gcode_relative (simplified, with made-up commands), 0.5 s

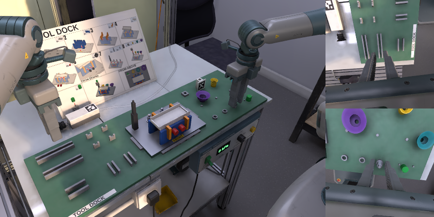R 480 -261 900, 0 0 -100, 1 -100 0, 30. L 584 344 1015, 0 0 -100, -100 -8 0, 22. Base. Camera 60 400 1485, 60 -46 -65, -60 -80 2

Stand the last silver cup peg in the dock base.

T1 G91 G1 X-0.7 Y0.3 Z0.3 A0.0 B0.0 C0.0 S0.0
